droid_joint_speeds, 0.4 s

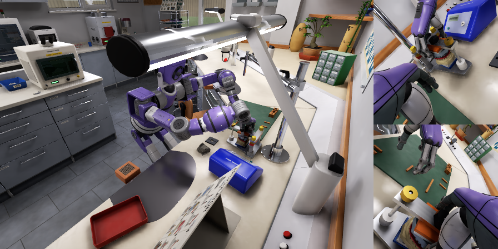R joints 119 8 -60 59 90 -79 -44, 620 70 91, 13 1 -99, 2 100 1, 61, tips 15 9 124, 24 83 126, 6 87 126, -10 43 56. L joints 140 71 -90 127 82 -68 38, 477 200 92, 0 0 -100, -92 38 0, 75, tips 15 -1 125, 24 -92 126, 6 -92 126, -10 -40 66. Torso joints 311. Base. Camera 889 -763 690, -54 64 -54, 78 63 -2

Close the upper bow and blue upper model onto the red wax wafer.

[0.07, -0.02, 0.03, -0.05, 0.02, -0.06, 0.01, 0.31, 0.000, -0.023, 0.000, 0.003, 0.017, 0.000, -0.001, 0.015, 0.001, 0.000, 0.000, 0.000, 0.00, 0.00, 0.00, 0.00, 0.00, 0.00, 0.00, 0.21, 0.000, 0.000, 0.000, 0.000, 0.000, 0.000, 0.000, 0.000, 0.000, 0.000, 0.000, 0.000, 0.000, 0.000, 0.000, 0.000]
